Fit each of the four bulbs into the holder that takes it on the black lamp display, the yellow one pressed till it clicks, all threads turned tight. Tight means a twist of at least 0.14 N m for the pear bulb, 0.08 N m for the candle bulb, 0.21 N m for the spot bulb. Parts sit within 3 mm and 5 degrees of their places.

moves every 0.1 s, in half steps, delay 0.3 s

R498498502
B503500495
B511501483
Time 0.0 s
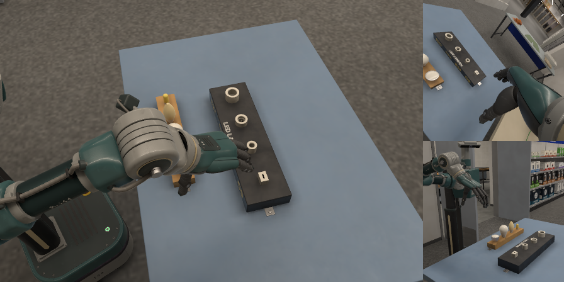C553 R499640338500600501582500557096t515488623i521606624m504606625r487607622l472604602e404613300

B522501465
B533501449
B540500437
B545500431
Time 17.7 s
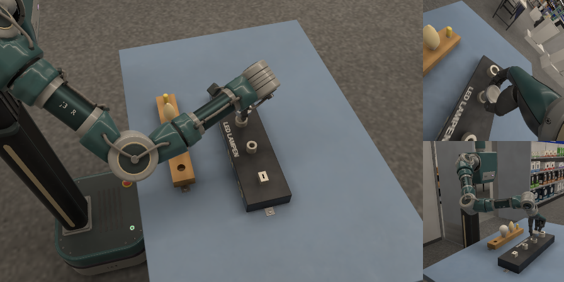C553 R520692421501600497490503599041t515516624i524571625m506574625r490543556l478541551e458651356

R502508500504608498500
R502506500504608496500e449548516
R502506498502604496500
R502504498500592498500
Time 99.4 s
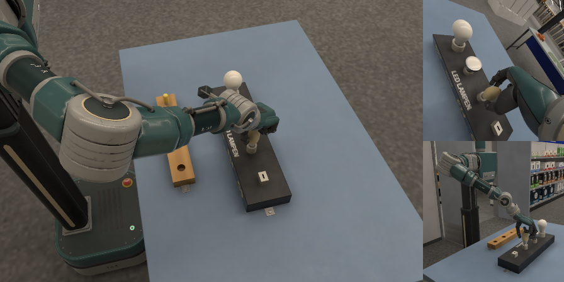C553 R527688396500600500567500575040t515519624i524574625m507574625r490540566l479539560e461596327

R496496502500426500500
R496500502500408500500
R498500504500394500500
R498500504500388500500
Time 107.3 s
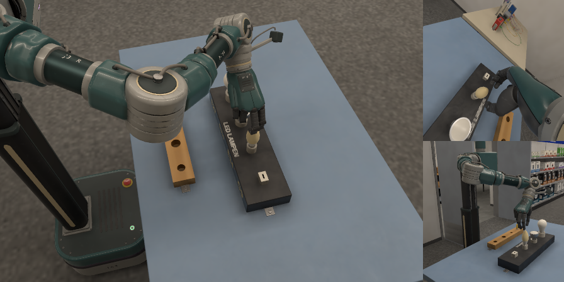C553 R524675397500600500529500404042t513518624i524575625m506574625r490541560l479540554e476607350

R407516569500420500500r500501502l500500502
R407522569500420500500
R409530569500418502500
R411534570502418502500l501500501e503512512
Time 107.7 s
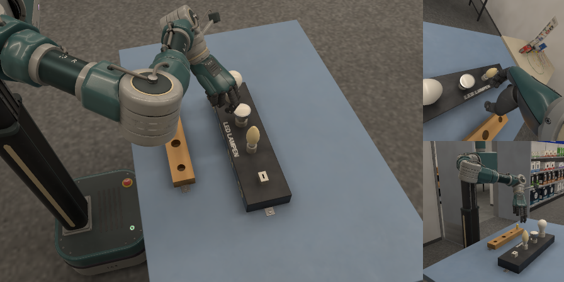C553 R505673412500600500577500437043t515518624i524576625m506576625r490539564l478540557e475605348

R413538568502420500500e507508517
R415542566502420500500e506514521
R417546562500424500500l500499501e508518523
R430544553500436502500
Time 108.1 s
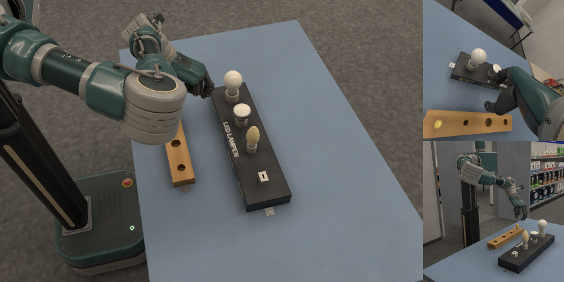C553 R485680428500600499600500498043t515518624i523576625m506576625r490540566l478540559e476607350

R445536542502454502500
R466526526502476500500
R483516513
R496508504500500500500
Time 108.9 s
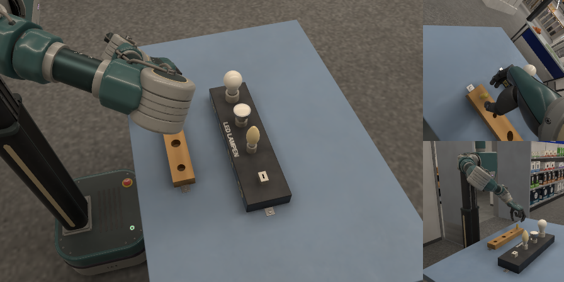C553 R463693444500600500581500559043t515518624i523576625m506576625r490540566l479539560e478614359

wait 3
R500506502t500505500i500495500m500495500
R500514502
R498526502t500505500i500495500m500495500
R498534502t500505500i500495500m500495500e498516504
R498536502t500504500i500496500m500496500e498516506
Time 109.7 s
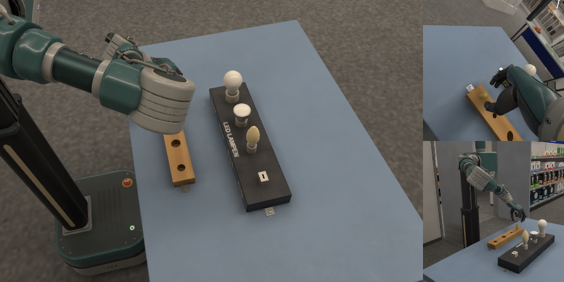C553 R464693444500600500581500559041t515518625i523575625m506575625r490540566l479539560e478614359

R498530502i500499500m500498500
R498520500t501509498i500496499m500495498r500500498l500501498
R498508500t500502500i500499500m500498500r499500500l500501500
Rt500507498i500496499m500496499r500500499l500500499
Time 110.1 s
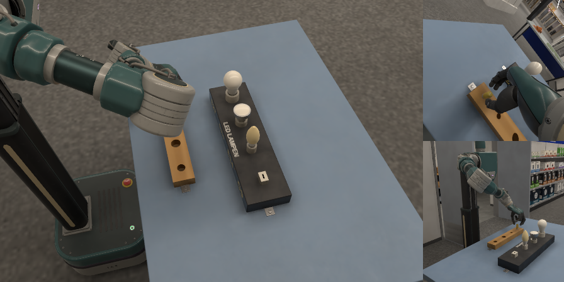C553 R464699444500600500581500559028t515525625i523568625m506568625r490540566l479539560e478618360

R498500502t499497501i500501501m500502501r500500501l500500501
hold
Rt500496501
Rt500502500i500497500m500497500
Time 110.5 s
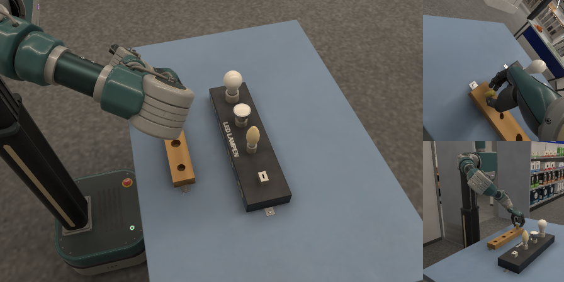C553 R464702444500600500581500559021t515530624i523566625m506565625r490540565l478539559e477620360

Rt500506500i500494500m500495500
Ri500494500m500495500
Rt500505500i500494500m500495500
Rt500504500i500493500m500495500
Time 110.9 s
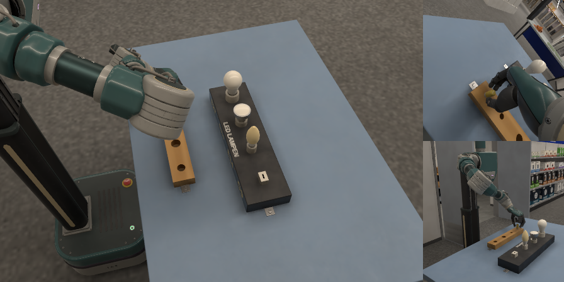C553 R464702444500600500581500559023t515528624i523566626m506566625r490540566l478539560e477620360

Rt500504500i500493500m500495500
Rt500499500i500498499m500495500
Rt501508497i499496498m500497498r500500499l501500499
Rt502517494i498493497m500495497r500500497l501500497
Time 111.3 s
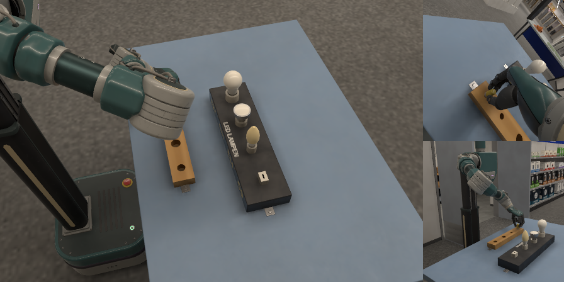C553 R464702444500600500581500559011t515534625i524560626m506560625r490540566l478539560e477620360

Rt503524491i498490496m499493495
Rt502521492r500500497
R498494502i498489496m499491496r500500497l501500498
R498486500t502519493l501500498
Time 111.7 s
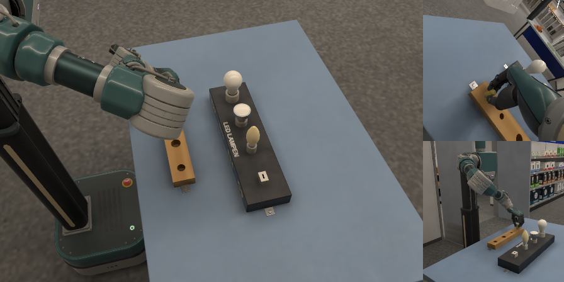C553 R464702444500600500581500559008t515534624i524557626m506558625r490540565l479539558e477620360

R503470492r500500497l500500498
R512458477m500492496r500500497l500500498
R528456446e485444429
R544464415i497488495r500501497l500501498
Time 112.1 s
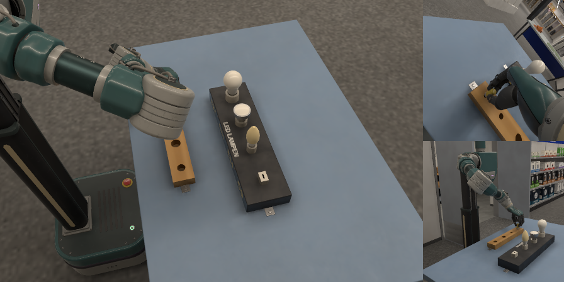C553 R464701444500600500581500559006t515536624i524557626m505557625r490540562l479539556e477619360

R556474400e437456371
R560480398e423466376
R563480402r499501499l500501499e414474387
R567482405e417472408
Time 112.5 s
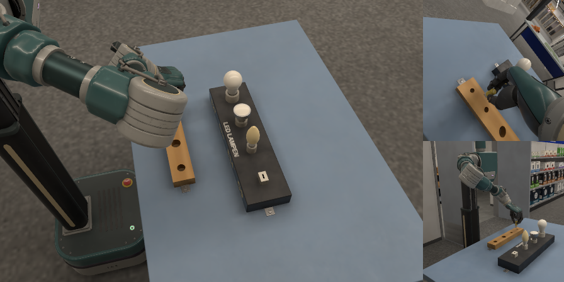C553 R470693433500600500581500559006t515536624i524557626m506557625r490540558l479540553e474609346

R571486407e423476426
R577486411r500502499l500501499e436478445
R584486418e453480462
R590486422e468490478
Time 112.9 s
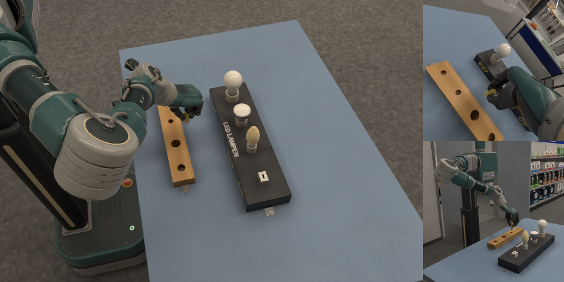C553 R484689412500600500581500559006t515536624i524557626m506557625r490541557l478541552e457603323

R595488431
R599488435498500498500e502494502
R601490439e515494509
R595494439
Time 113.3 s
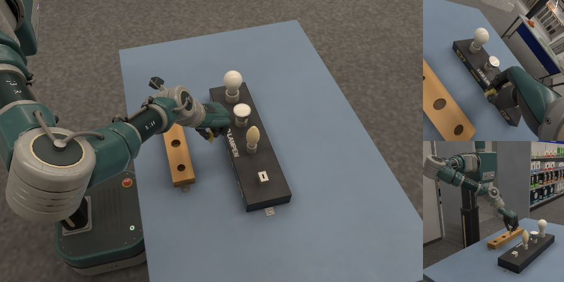C553 R501686394500600500581500559006t515536624i524557626m506557625r490543556l478542551e446599314

R585498440
R566502447
R541504465
R517504483
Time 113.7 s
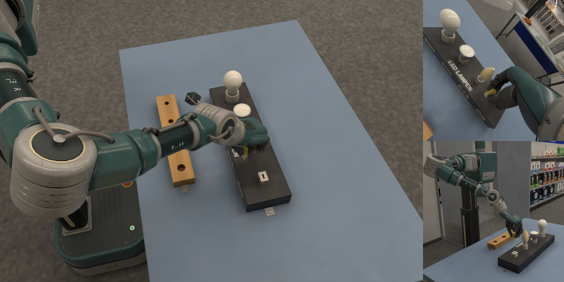C553 R520684381500600500581500559006t515536624i524557626m506557625r490543556l478542551e449597316

R502506496
R498506500
R498508502
R496506502
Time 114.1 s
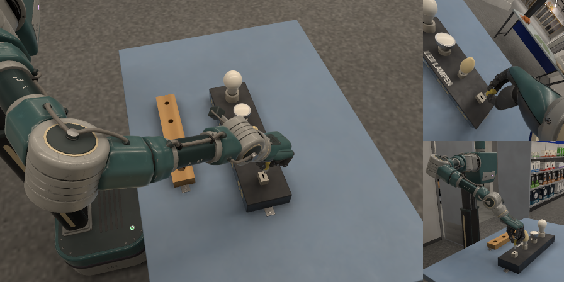C553 R533685372500600500581500559006t515536624i524557626m506557625r490543556l478542551e451598318

R496506504
hold
hold
hold
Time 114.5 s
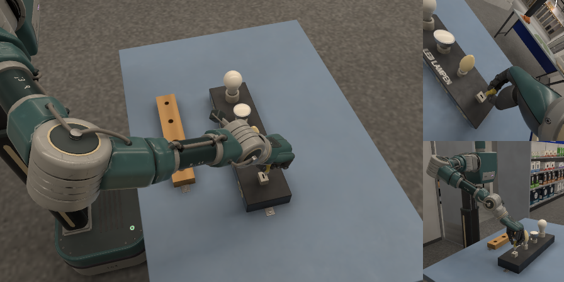C553 R533687371500600500581500559006t515536624i524557626m506557625r490543556l478542551e452599318

hold
hold
R496498504
hold
R496498504
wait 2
R494502502
R492508501502500498500
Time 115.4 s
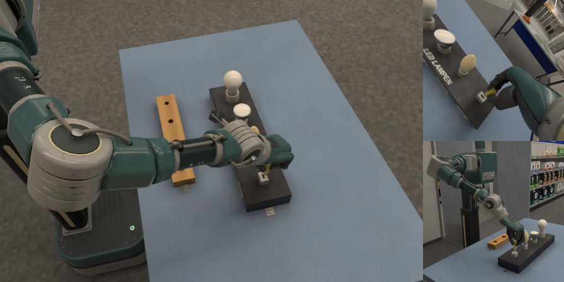C553 R533687371500600500581500559006t515536624i524557626m506557625r490543556l478542551e452599319

R492516501
R494518502500500498500
R496516502
R496508502
R498502504
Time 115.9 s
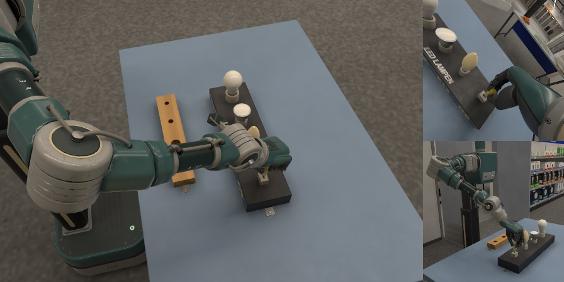C553 R532690371501600501581499559006t515536624i524557626m506557625r490543556l478542551e452600318

hold
hold
R496498502
R496500502t502522492i497486495m500491496
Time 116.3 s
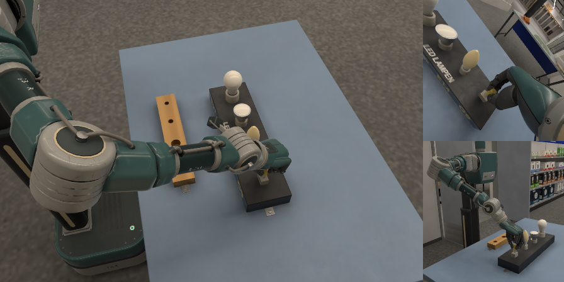C553 R532692371502600500581499559006t515536624i524557626m506557625r490543556l478542551e452601319

R496504502t503524490i497485494m500490495
R494508502500500502500t503525490
R492512499i497484493
R492514499498500502500
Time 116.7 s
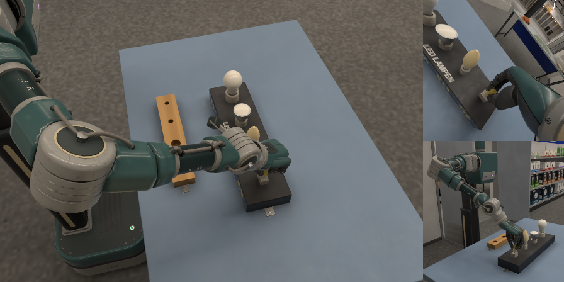C553 R532692371502600500581498559006t514536624i523557626m506557625r490543556l478542551e452601319

R490520499
R490526499
R490530497
R490530497t504526489i498486495m500489495
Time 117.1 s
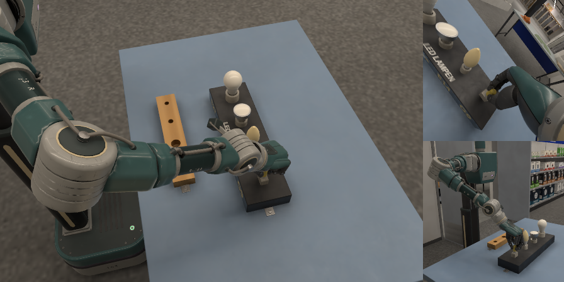C553 R532693371501600500581499559006t514536624i523557625m506557625r490543556l478542551e453602319

hold
hold
hold
R490528499
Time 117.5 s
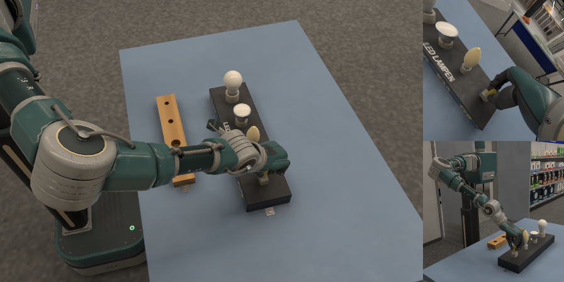C553 R532694371502600501581498559006t514536624i524556625m506557624r490543556l478542551e453602320

R490526499t503525490
R490520499t503523490i496488495m499489495e506500504
R492514499
R492504501t503522491m499490495
R494494502t503521492i497488495m499490496
R496490502
